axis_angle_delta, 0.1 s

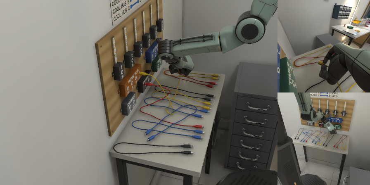R 552 11 82, 44 -20 -87, -48 -88 -4, 0, tips 23 44 128, 25 69 130, 8 55 75, -14 52 67. Base. Camera -223 1052 780, 61 -59 -53, -72 -69 -6

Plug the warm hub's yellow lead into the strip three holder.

position: -0.4 1.0 1.5; rotation: 0.67 0.05 0.74 2.7; thumb: 0.2 0.8 -0.4; index: 0.2 -0.9 -0.5; middle: 0.0 0.0 0.0; ring: 0.0 0.0 0.0
base: 0.0 0.0 0.0
